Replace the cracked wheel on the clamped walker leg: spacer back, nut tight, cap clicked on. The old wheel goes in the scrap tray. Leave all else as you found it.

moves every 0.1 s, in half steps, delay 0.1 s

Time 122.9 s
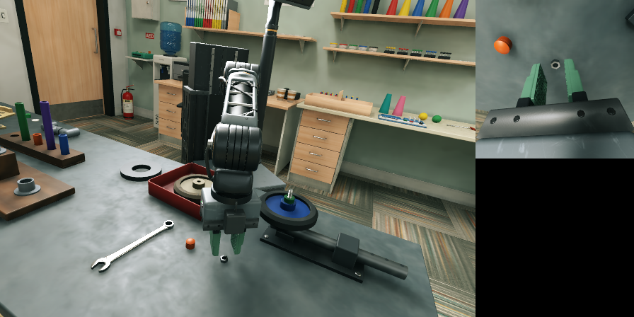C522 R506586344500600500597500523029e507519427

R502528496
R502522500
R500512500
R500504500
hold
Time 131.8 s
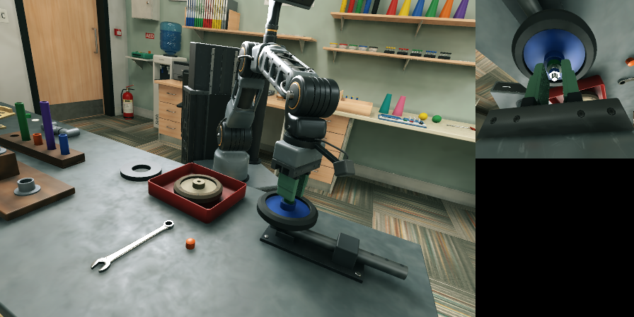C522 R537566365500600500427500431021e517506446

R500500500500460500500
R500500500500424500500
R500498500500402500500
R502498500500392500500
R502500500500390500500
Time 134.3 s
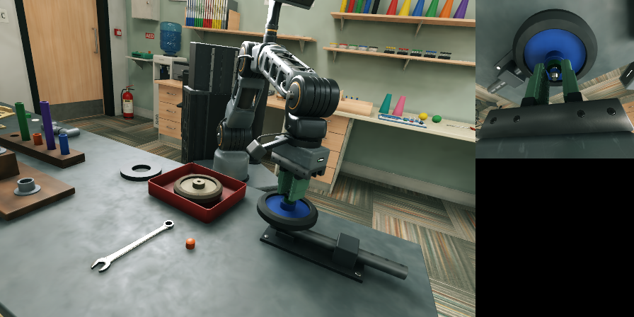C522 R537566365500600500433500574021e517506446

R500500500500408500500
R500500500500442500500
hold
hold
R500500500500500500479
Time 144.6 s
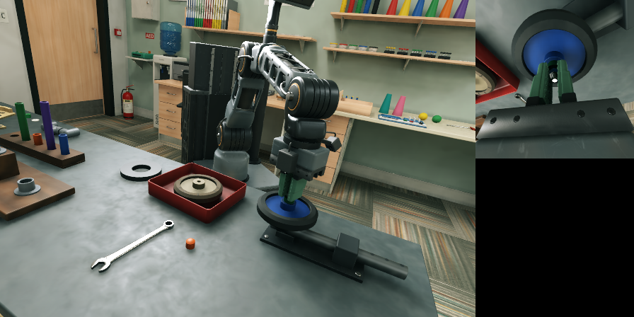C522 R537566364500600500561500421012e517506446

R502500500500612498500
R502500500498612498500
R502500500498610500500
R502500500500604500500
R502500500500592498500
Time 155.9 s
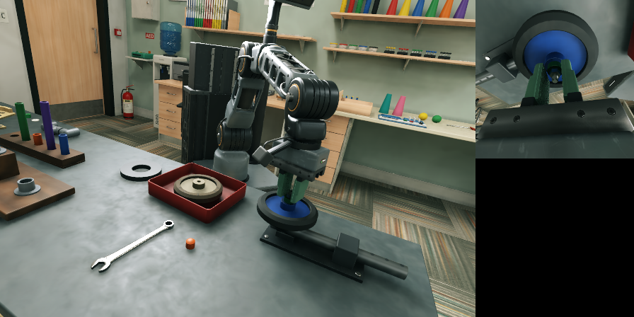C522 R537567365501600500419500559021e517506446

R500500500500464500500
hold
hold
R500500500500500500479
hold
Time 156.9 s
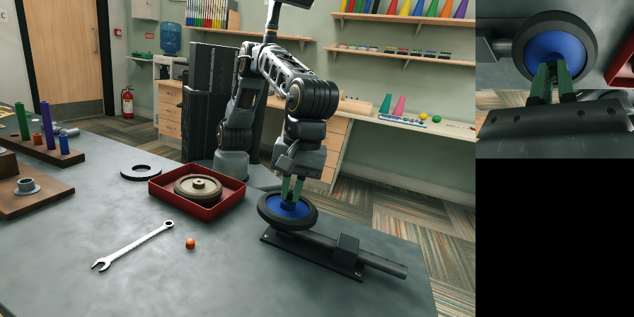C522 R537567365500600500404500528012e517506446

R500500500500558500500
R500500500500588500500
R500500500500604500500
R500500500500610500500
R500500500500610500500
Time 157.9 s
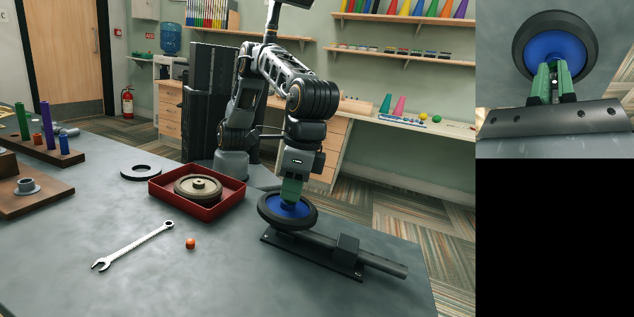C522 R537567364500600500541500591012e517506446

R500500500500566498500
R500500500500546498500
R500500502500538500500
R500500502500536500500
R500500502500536500500
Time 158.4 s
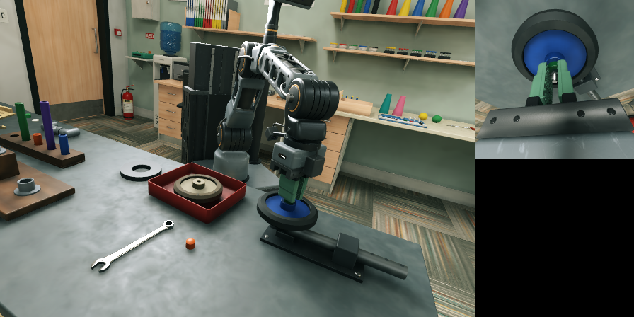C522 R537567364500600500582500557012e517506446

R500500502500536500500
R500500502500536500500
R500500502500538500500
R500500502500538500500
R500500502500536500500
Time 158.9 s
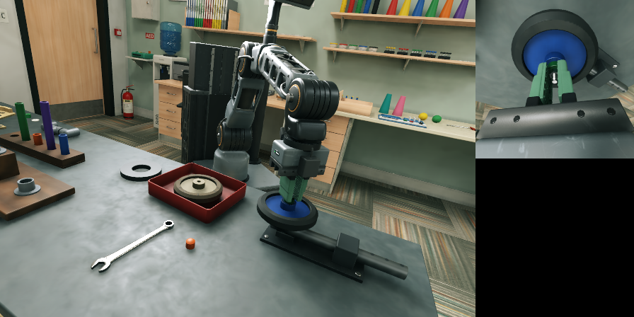C522 R537567364500600500596500529012e517506446

R500500502500536500500
R500500502500552500500
R500500502500582500500
R500500502500604500500
R502500502500610500500
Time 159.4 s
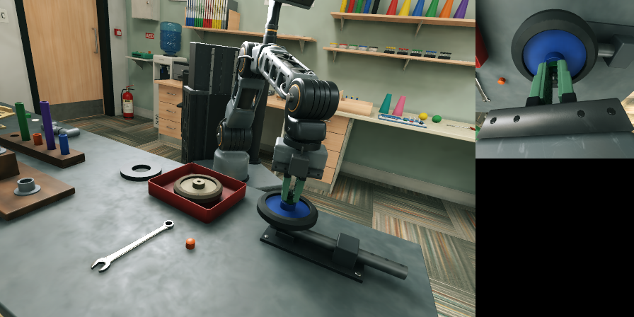C522 R537567364500600500598500481012e517506446

R502500502500612498500
R502500502498612498500
R502502502500596500500
R500500500500462500500
hold
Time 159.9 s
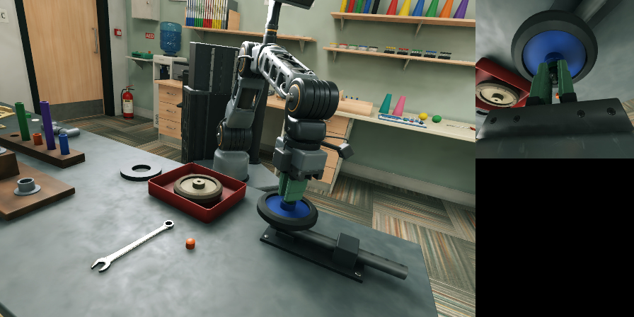C522 R537567365500600500539500408013e517506446

hold
hold
hold
R500500500500500500511
hold
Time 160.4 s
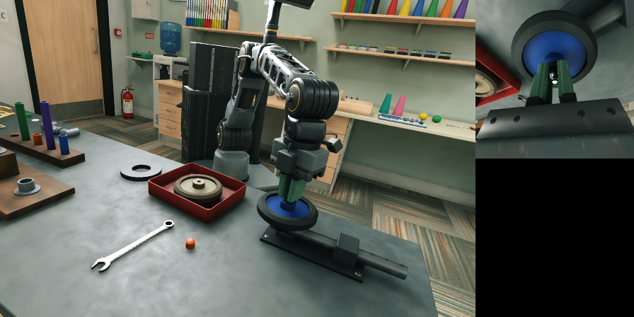C522 R537567365500600500566500425012e517506446

hold
hold
R500490500
R500472500
R494460499500500500511
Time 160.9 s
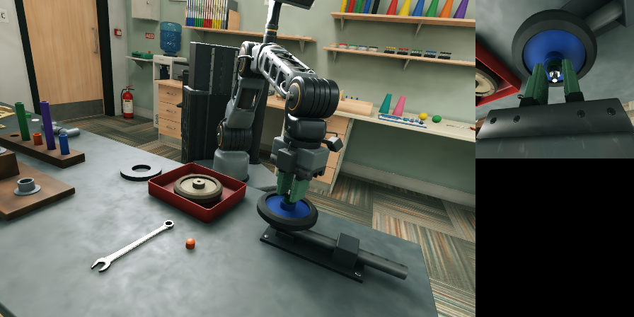C522 R537565365500600500566500425023e517506446

R482464498
R459476496500496500500
R433488495500494500500
R413496493500494500500
R400500491500494500500
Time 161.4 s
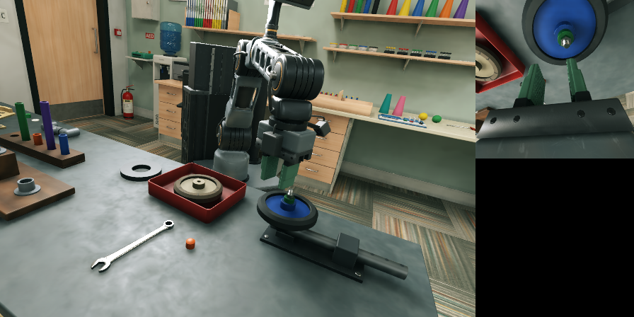C522 R526559364500600500568500427034e514505447

R394500491500492500500
R390500492500492502500
R390500492500492502500
R390500490500492502500
R392504490500492500500
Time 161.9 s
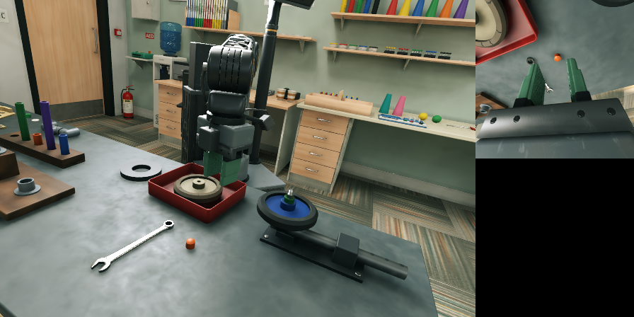C522 R501559361500600500573500431034e506505446

R394516491500492500500
R405534492500492502500
R423562494500492502500
R449582493500492500500
R474592497500492500500
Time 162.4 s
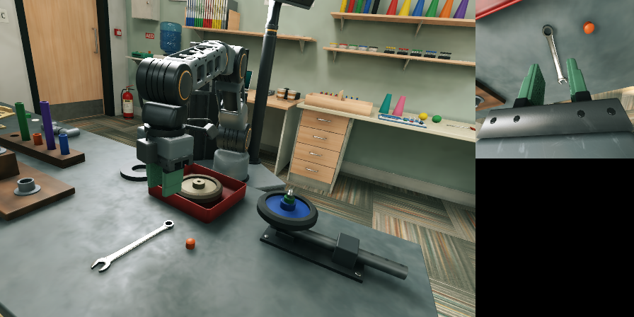C522 R475566359500600500578500437034e496510440

R492580499
R500556500500496502500
R502530500
R500514500
hold
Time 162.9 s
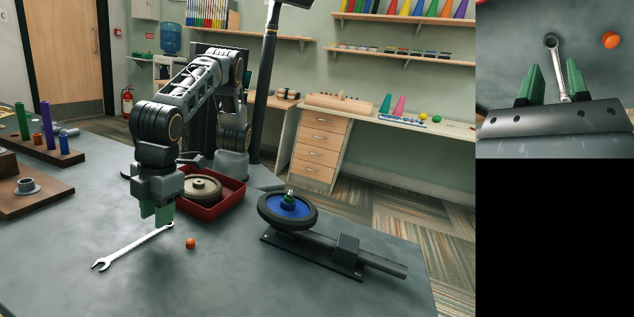C522 R471584358500600500581500441034e494513437

hold
hold
R497506494
R493514487500498500500
R490524483
R492528485500498500500
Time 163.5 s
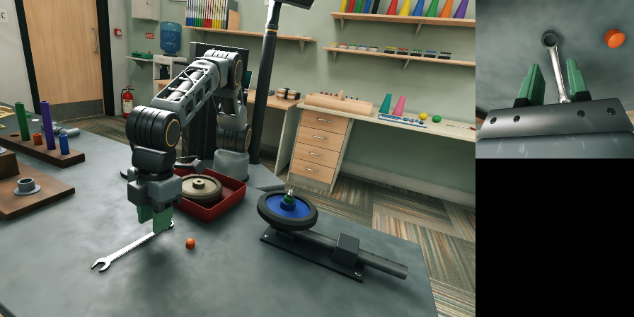C522 R470586357500600500581500442034e494514435

R495528492
R498524498
R500514500
hold
hold
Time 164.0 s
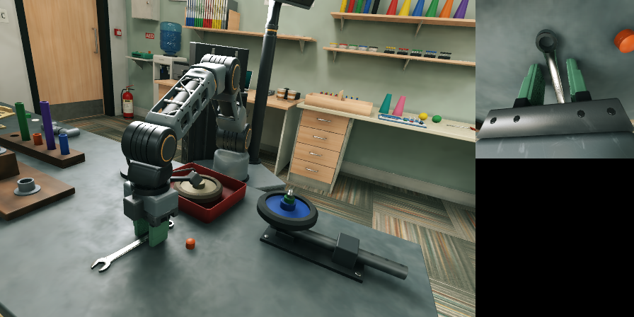C522 R469592355500600501582500442034e493517432

R500498500498500500466
hold
R500500502
hold
hold
hold
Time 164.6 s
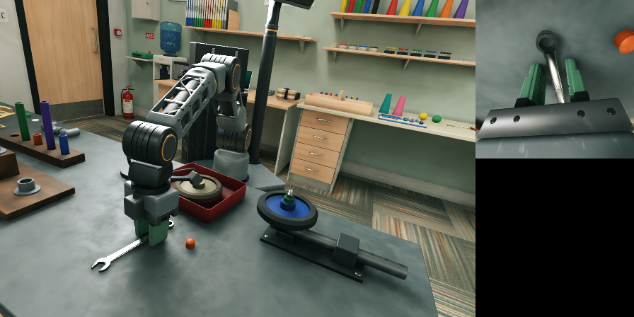C522 R469592355500600500582500442027e493516433

hold
hold
hold
hold
R500486500
R500470500502498500500
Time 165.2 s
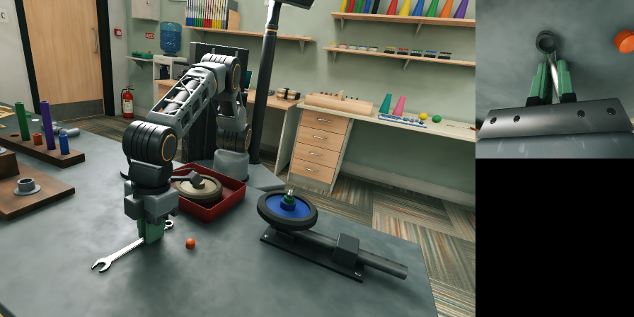C522 R469592355500600500582500442012e493516433

R500446500502494500500
R502426498500488500500
R506406499500482500500
R516400500500478500500
R538408500500476500500
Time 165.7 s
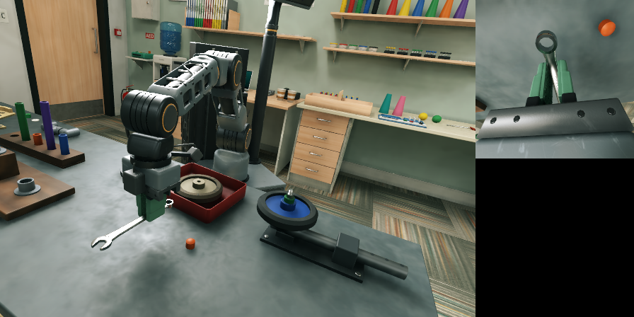C522 R470576355500600500586500449012e494514435

R562420497500476500500
R584446497500474500500
R596470496500474500500
R604488497500476500500
R606496497500476498500
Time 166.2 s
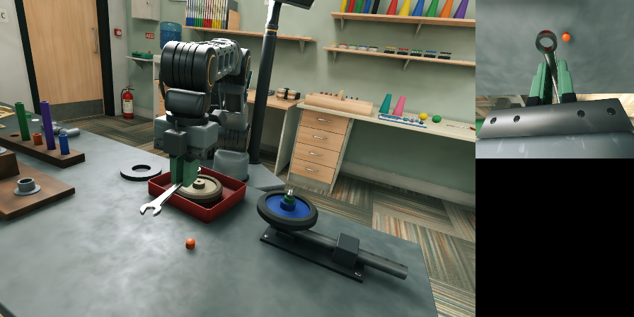C522 R487558355500600500596500471012e501511438

R608500496500474498500
R606502497500474500500
R606500497500474500500
R606500497500476498500
R604500497500476498500
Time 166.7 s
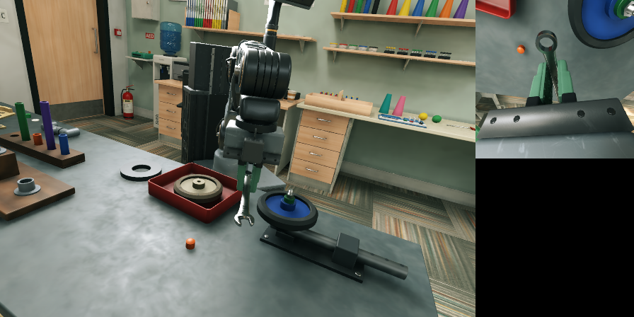C522 R516558354500600500600500494012e511510438

R594502498500478500500
R572510498500482500500
R546520499500486498500
R522524500
R506522499
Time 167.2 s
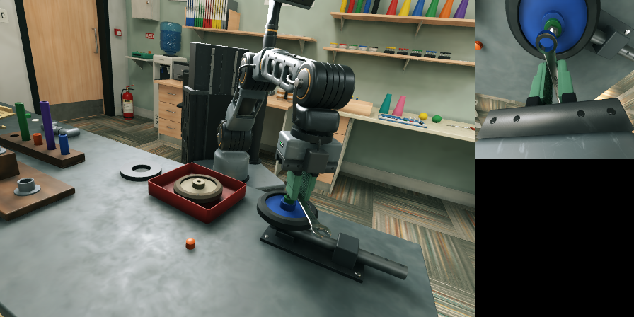C522 R538560354500600501599500513012e519513436

R500514500
hold
hold
hold
R498504498
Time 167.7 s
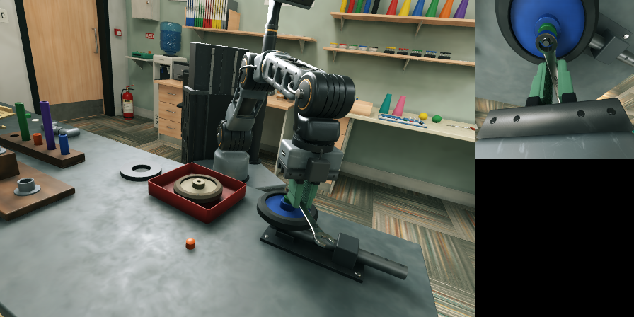C522 R539563354501600500599499513012e519513436

R498510498
R498510498
R500508500
hold
hold
R500502500498500502500
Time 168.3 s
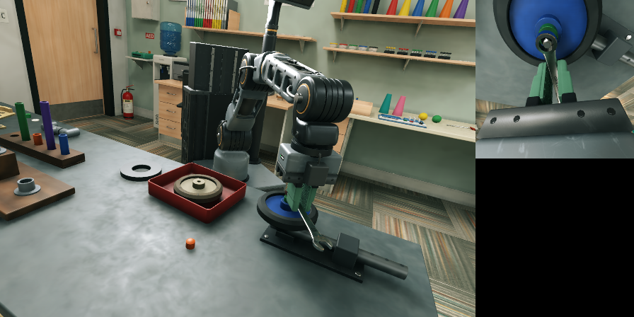C522 R538565353501600501599499513012e519513435

R502502502
hold
hold
hold
R500502500
R500506500
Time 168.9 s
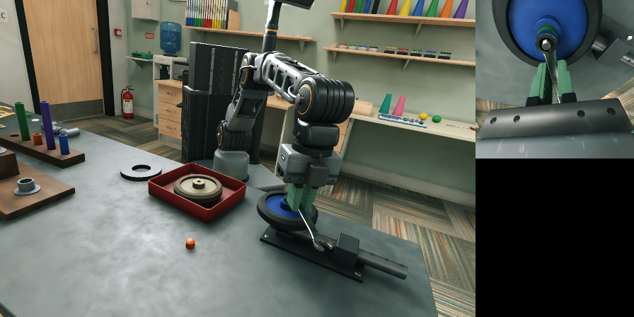C522 R539565354500600500599500513012e519513436

R498506500500504498500
R496502500500510498500
R496500500500512500500
R494500501500514500500
R494500501500518500500
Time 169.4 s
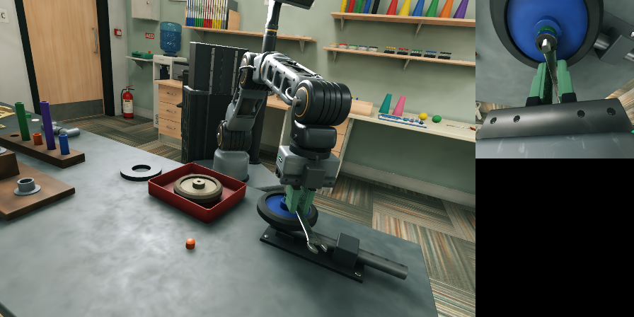C522 R538566353500600500600500508012e519513436

R492500501500520500500
R492500501500520500500
R492500501500522502500
R492500501500522502500
R492500501500522500500
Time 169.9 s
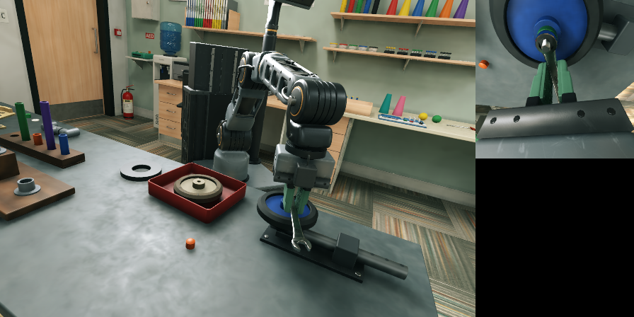C522 R536566353500600500599500489012e518512436

R492500503500524500500
R490500503502524500500
R492500503502524500500
R492500503502524500500
R492500503502522500500
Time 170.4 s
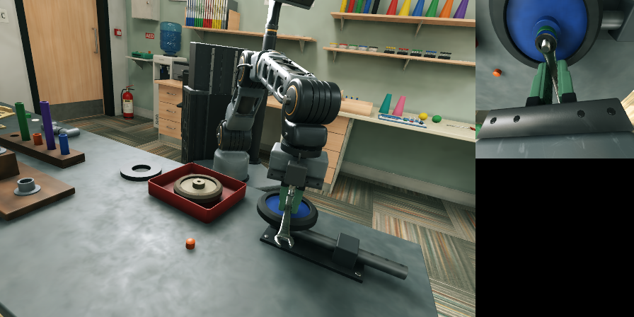C522 R534566354500600499596499472012e517512437

R492500503502520500500
R494500503502518500500
R494500503502516500500
hold
hold
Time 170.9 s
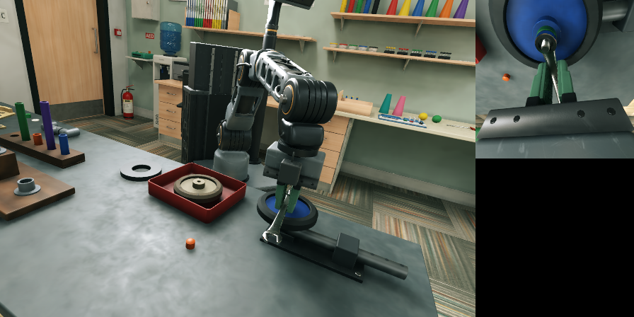C522 R533566354500600499592499461012e517511438

R500500500502502500500
R502500500502494500500
R504500500502490500500
R504498500500490500500
R502490500500494500500
R500482500
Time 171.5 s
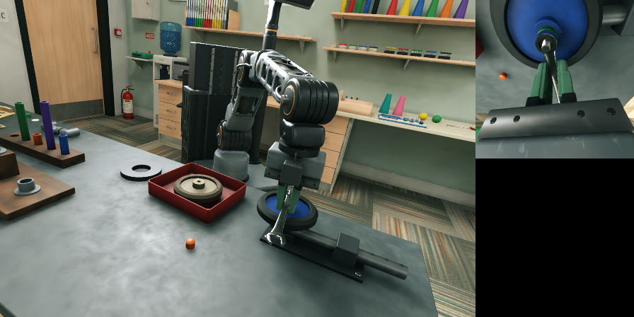C522 R533566354501600500594499466012e517511437

R500476500
R498472500
R490470501
R478472500500502500500
R456480501500506500500
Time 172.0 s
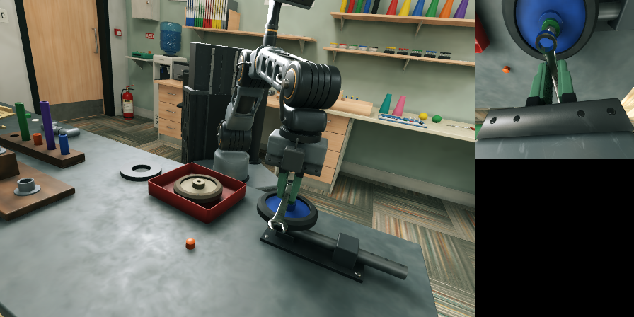C522 R532559354501600500594500467012e517511437

R436490501500508502500
R414496503500508502500
R402498503500508500500
R396498503498510500500
R396500503500510500500
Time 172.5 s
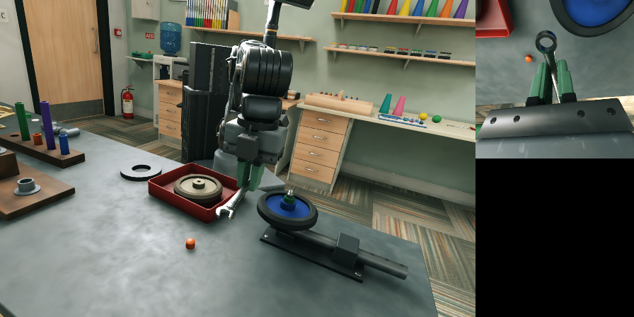C522 R511557355501600500592500460012e510510439

R396500503500510502500
R396502501500510502500
R398508503500510500500
R400518503500510500500
R410540502500510502500
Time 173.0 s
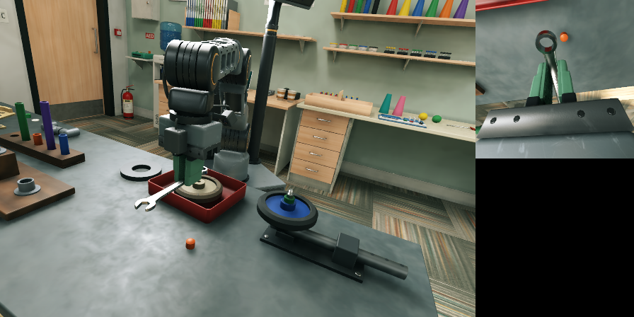C522 R483559355501600500587499451012e500510438

R428564502500510502500
R452586501500510500500
R474594501498510500500
R490592501498510500500
R500582500500508500500
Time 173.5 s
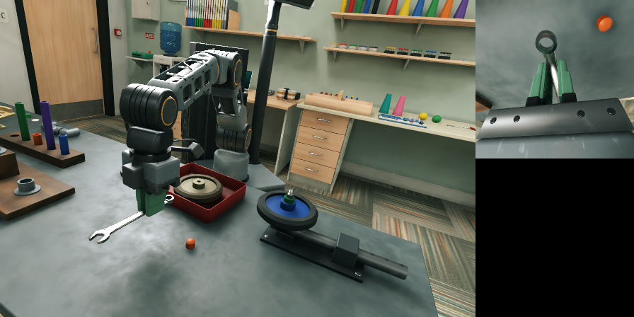C522 R469579355500600500582500443012e493514435

R502560500
R502538500
R500524500
R500518500
hold
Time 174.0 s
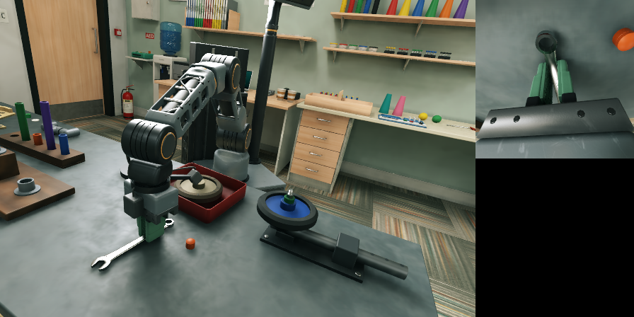C522 R469591355501600500581500441012e493516433

R500502502500500500500
R500502500
hold
R500502500500500500518
hold
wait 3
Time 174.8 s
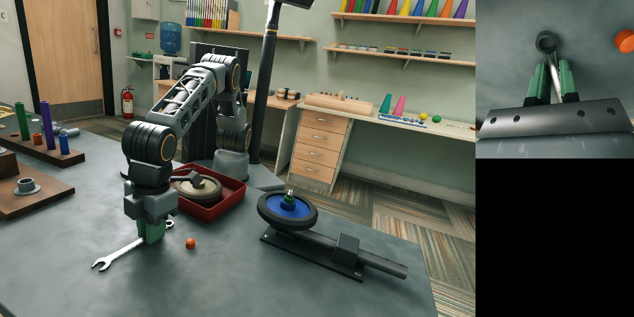C522 R469592356501600500581500441016e493516433

hold
R500498500
R500488500
R502472500500496500504
R508450499500476500500
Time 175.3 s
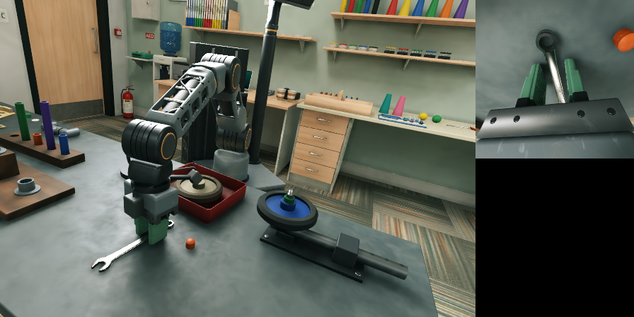C522 R469591356500600500581500441030e493516433

R520440496500452500500
R551448490500430500500
R581470487500418500500
R583496487500422502500
R567516489500434500500
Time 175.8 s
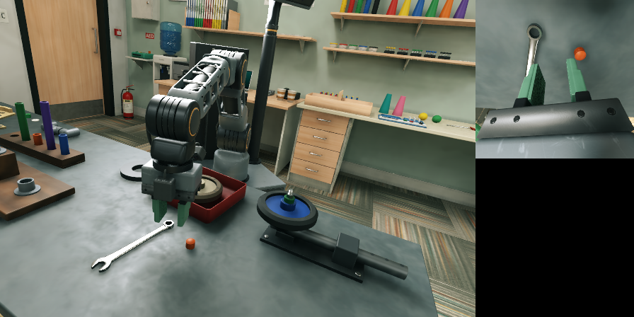C522 R482579354500600500600500493034e497513435

R539526492500454500500
R518524498500472500500
R504514500500488500500
R500504500
hold
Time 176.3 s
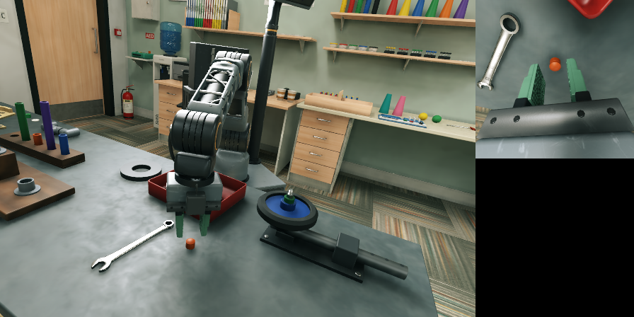C522 R489584352500600500597500524034e501514434

R498498500500500500500
R500500500
R500502500
R502508496
R501516492
R501526492
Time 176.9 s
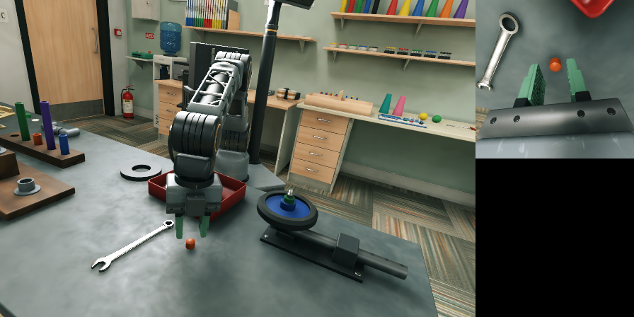C522 R489585352500600500597500524034e501514433

R501530494
R502528496
R500522498
hold
R500502500
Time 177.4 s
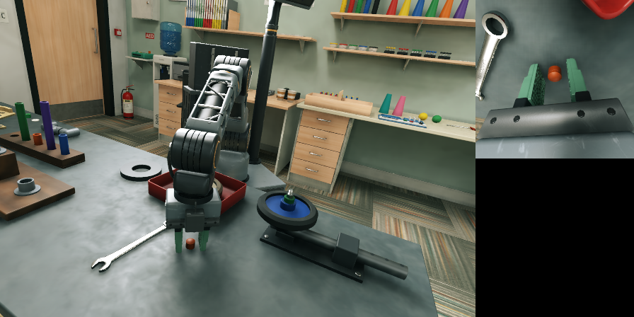C522 R489592351500600500597500523034e501517431

R500500500500500500466
hold
hold
hold
hold
hold
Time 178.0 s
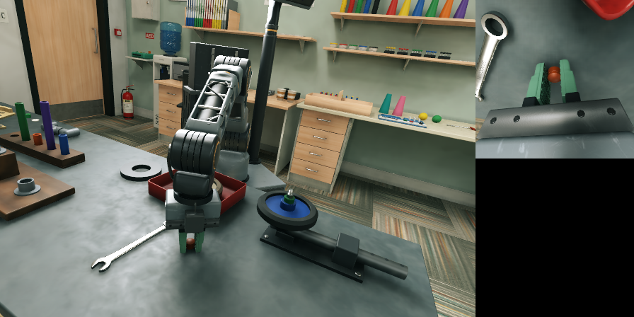C522 R489592351500600500597500523018e501517430

hold
hold
R500486500
R500468500
R500438500
R502414502
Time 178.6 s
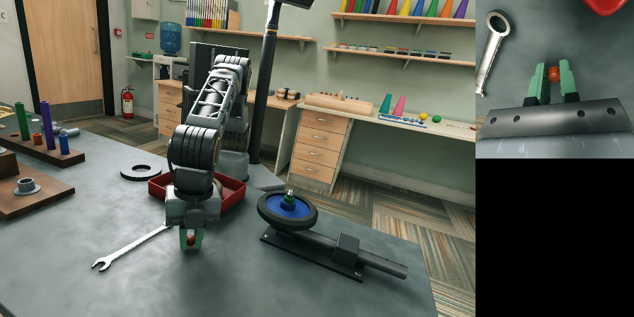C522 R489590351500600500597500523017e501516431

R513398505
R529398507
R554412514
R575430522
R593456526
